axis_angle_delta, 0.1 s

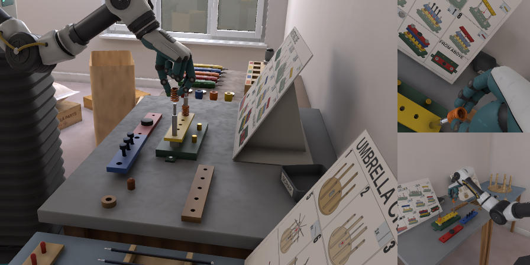R 632 -431 966, 0 0 -100, 99 -17 0, 14, tips 16 33 124, 23 61 125, 7 62 125, -10 42 56, -22 42 51. Base. Camera 675 -1300 1232, 2 92 -40, 100 -1 3

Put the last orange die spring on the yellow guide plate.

position: -0.1 0.0 -0.5; gripper: 0.0; thumb: 0.0 0.7 -0.2; index: -0.1 -0.3 -0.1; middle: 0.0 -0.4 -0.2; ring: 0.0 0.0 0.0; little: 0.0 0.0 0.0
base: 0.0 0.0 0.0
